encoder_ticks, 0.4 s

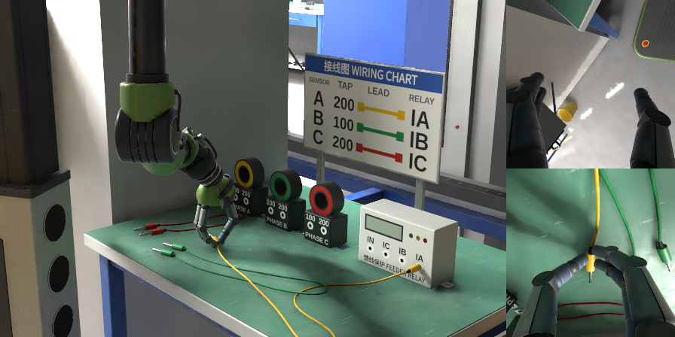R joints -12 -15 92 -39 -60 -106, 388 -216 26, 1 1 -100, -68 73 0, 5, tips 0 -12 144, 12 10 146, -12 11 146. L joints 0 -31 124 0 -109 0, 286 220 137, 40 0 -92, -92 0 -40, 126, tips 0 75 145, 12 -74 147, -12 -74 147. Torso joints 842. Base. Camera -1151 -805 681, 91 30 -28, 31 -95 0
1913,1874,3100,1605,1368,842,5,0,-12,144,12,10,146,-12,11,146,2043,1693,3454,2047,808,2052,126,0,75,145,12,-74,147,-12,-74,147,842,0,0,2048

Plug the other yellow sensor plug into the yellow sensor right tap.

1905,1969,3125,1635,1119,962,0,0,13,131,12,-9,137,-12,-11,136,2043,1694,3453,2047,808,2052,126,0,75,145,12,-74,147,-12,-74,147,842,0,0,2048
